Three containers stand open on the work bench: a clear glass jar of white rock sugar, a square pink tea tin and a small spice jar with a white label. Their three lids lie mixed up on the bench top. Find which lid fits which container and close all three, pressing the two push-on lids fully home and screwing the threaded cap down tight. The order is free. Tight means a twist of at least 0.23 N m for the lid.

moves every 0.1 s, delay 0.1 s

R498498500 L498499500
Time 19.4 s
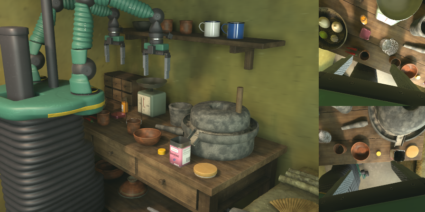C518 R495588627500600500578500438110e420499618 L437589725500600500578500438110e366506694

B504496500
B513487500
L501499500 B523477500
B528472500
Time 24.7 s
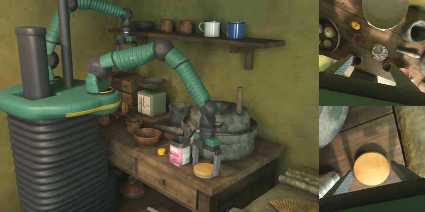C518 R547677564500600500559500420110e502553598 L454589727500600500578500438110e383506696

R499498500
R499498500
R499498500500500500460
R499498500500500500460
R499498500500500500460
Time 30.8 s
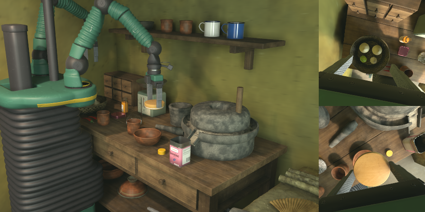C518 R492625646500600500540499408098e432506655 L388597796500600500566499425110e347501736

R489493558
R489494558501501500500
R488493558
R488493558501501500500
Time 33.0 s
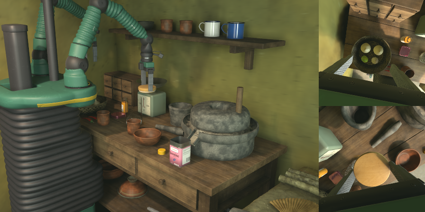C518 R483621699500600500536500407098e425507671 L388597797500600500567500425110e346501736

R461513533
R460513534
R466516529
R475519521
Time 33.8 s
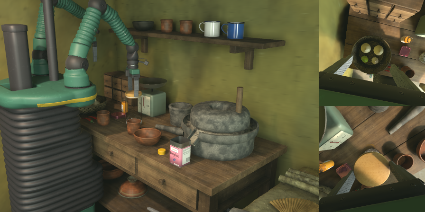C518 R463635717500600500537500407098e423510681 L388597797500600500567500425110e346501736

R500507499
hold
hold
R499497498
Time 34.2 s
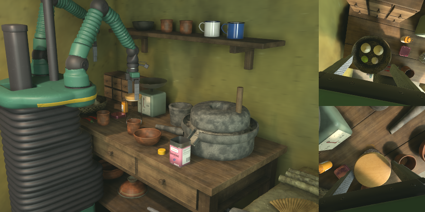C518 R463638718500600499537499407110e424511683 L388597797500600500567500425110e346501736

R500489498
R500482499
R500485499
hold
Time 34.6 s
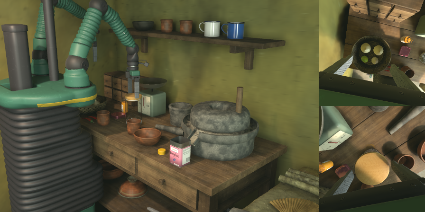C518 R463634717500600500537500407110e422509680 L388597797500600500567500425110e346501736

hold
R500499500500500500460
R499499499500500500460
R499499499501500500460
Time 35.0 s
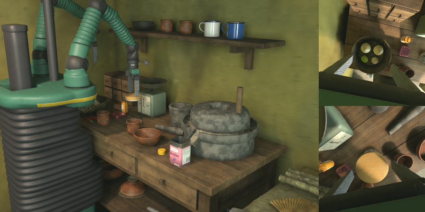C518 R463633717500600499537499407102e422509680 L388597797500600500567500425110e346501736

R499499499501500500471
hold
hold
R500499499
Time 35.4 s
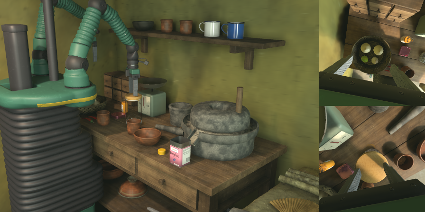C518 R463633717500600500537500407066e422509680 L388597797500600500567500425110e346501736

R500502499
R500505499
hold
hold
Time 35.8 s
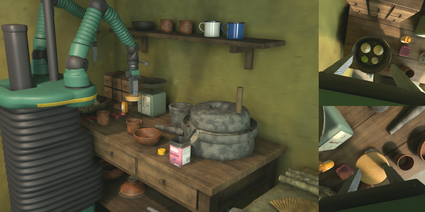C518 R463635717500600500537500407066e423510680 L387597797500600500567500425110e346501736

hold
R499505499
R499509499
R499512499
R499515499
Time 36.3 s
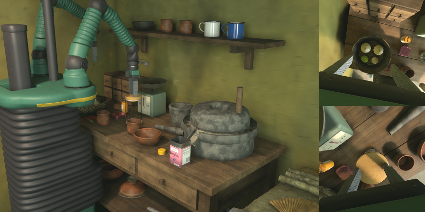C518 R463635717501600500537500407066e423510681 L387597796500600500567500425110e347501736

R499516499
hold
hold
R499506499
R498495500
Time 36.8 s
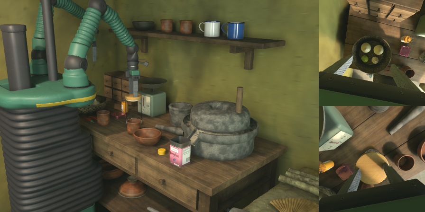C518 R463635717501600500537500407066e423510681 L387597796500600500567500425110e347501736

R493484507500498500500
R485475517500496500510
R472482530500493500500
R464496541500490500511e487505519
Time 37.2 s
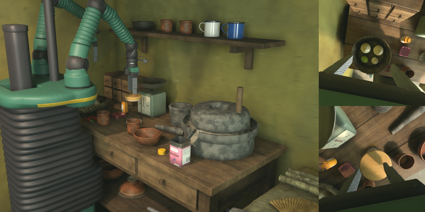C518 R459629723500600500540500408076e418509680 L388597797500600500567500425110e346501736

R461505548500489500500
R462510549500489500510
R464518545501489500500e502518526
R467527539501489500509e509522527
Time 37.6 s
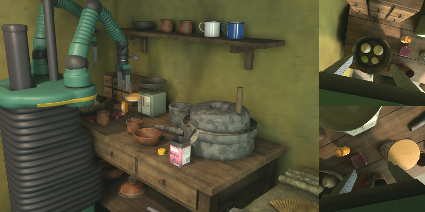C518 R443632743500600499554499416095e415514692 L388597797500600500567500425110e346501736

R478539527501491500500e512526529
R488549515501492500500e512529529
R495548505502494501500e510527523
R499538500502496501500e508522517
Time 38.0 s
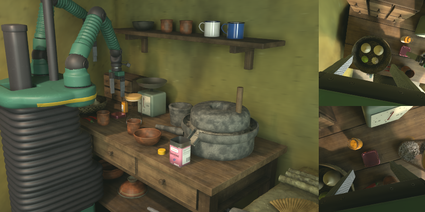C518 R435650753500600499565499424104e419526703 L387597797500600500567500425110e346501736

R501520498e505512509
Re503504503
R501499498
hold
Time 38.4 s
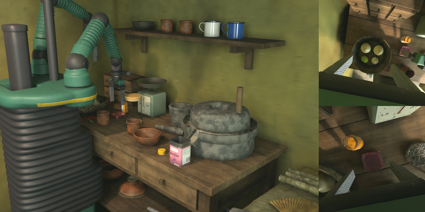C518 R435657753500600500567500425104e421529705 L387597797500600500567500425110e346501736

hold
hold
hold
R501499498
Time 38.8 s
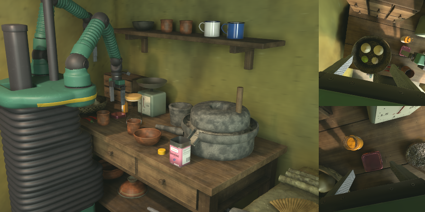C518 R435657753500600500566500425104e421529705 L387597797500600500567500425110e346501736

hold
hold
hold
R500516499
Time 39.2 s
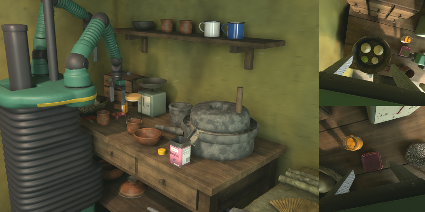C518 R435658753500600500566500425104e421529705 L387597797500600500567500425110e346501736

R501533499500499499500
R501539498
R501534499
R500528498
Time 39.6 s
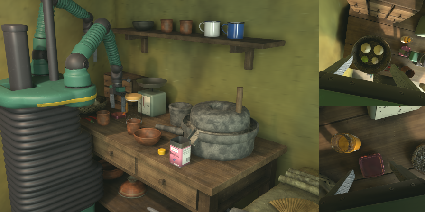C518 R436672753500600500567499426104e423539712 L387597797500600500567500425110e346501736

R500521498
R500511499
hold
R499499499
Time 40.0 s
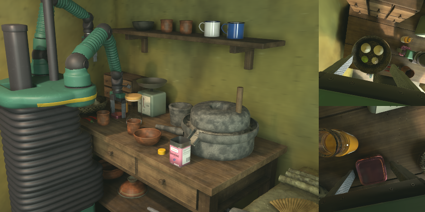C518 R436679753501600500567500426104e423543714 L387597797500600500567500425110e346501736

hold
hold
hold
R500499498500500500460
R500499498500500500460
